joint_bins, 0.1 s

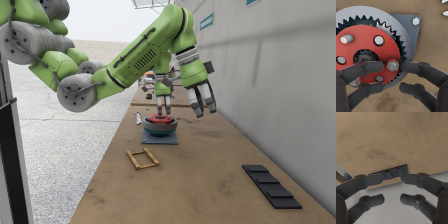R joints 18 4 30 99 126 140 48, 547 -352 197, 40 -13 -91, 48 87 8, 25, tips 18 -21 131, 18 21 130, -18 20 131, -18 -20 131. L joints -21 7 37 67 130 133 49, 536 22 89, 10 -3 -99, 23 97 0, 25, tips 18 21 130, 18 -20 130, -18 -20 130, -18 20 130. Torso joints 790. Base. Camera 257 -848 346, 31 91 -26, 95 -31 5

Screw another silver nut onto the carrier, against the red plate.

128 128 128 128 128 128 128 51 128 128 128 128 128 128 128 128 128 128 128 128 127 130 123 131 120 133 167 51 128 128 128 128 128 128 128 128 128 128 128 128 128 128 128 128
